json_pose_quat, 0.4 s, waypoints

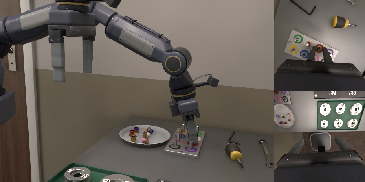R 483 -5 237, 0 0 -100, 0 -100 0, 110. L 722 232 31, 25 7 -97, 28 -96 0, 25. Camera 761 -518 327, -26 94 -22, 96 27 3
{"right": {"position": [0.483, -0.005, 0.237], "rotation": [0.001, 1.000, 0.000, -0.001], "gripper": 0.110}, "left": {"position": [0.722, 0.232, 0.031], "rotation": [0.018, -0.982, -0.139, -0.128], "gripper": 0.025}}

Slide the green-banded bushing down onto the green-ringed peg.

{"right": {"position": [0.482, -0.005, 0.237], "rotation": [0.000, 1.000, 0.000, -0.001]}, "left": {"position": [0.722, 0.232, 0.035], "rotation": [0.018, -0.982, -0.138, -0.128], "gripper": 0.000}}
